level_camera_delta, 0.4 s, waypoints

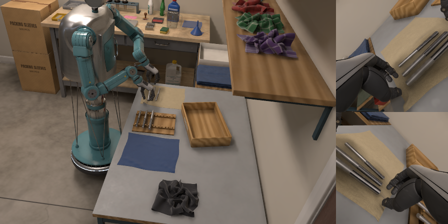R -68 1119 1659, 0 100 0, 99 0 -12, 24, tips 15 27 125, 23 68 127, 4 65 126. L -42 1119 1869, 0 100 0, -99 0 14, 27, tips 13 -25 124, 24 -65 127, 2 -68 128. Base. Camera 1960, 4 59 80, 100 -6 0

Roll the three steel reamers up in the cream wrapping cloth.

R470500513499495499526t500487499i498512498m500515500 L466501495500505499524t501512499i498485498m501488498 B500500500
